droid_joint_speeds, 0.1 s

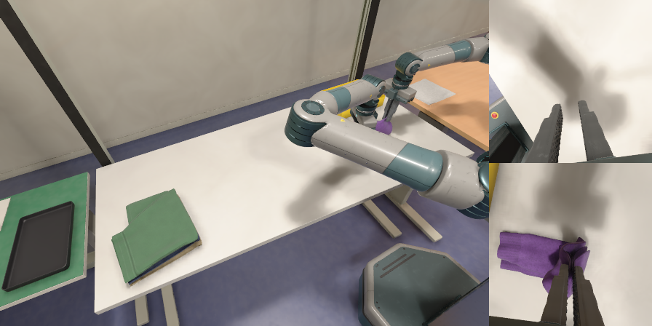R joints 94 31 -93 106 -90 87 -18, 586 -114 106, 4 0 -100, -100 -6 -4, 8. L joints 107 41 -104 123 -81 81 -35, 494 171 142, 0 0 -100, 90 -44 0, 24. Torso joints 640. Base. Camera -36 863 886, 65 -26 -71, -46 -88 -9

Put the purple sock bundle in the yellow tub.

[-0.01, -0.23, 0.00, -0.58, 0.24, 0.22, -0.61, 0.96, 0.00, 0.00, 0.00, 0.00, 0.00, 0.00, 0.00, 0.81, 0.000, 0.000, 0.000, 0.00]
